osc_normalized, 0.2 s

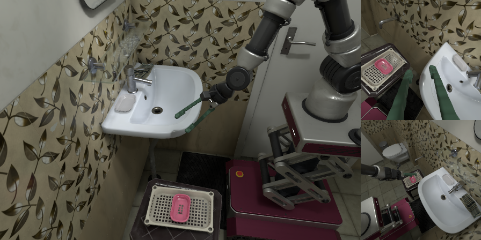R 588 167 931, 65 7 -75, 67 -53 52, 48. Camera 522 764 1501, 10 -73 -68, -99 -13 0

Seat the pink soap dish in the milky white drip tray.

[-0.033, 0.178, -0.226, 0.023, -0.001, 0.043, 0.08]
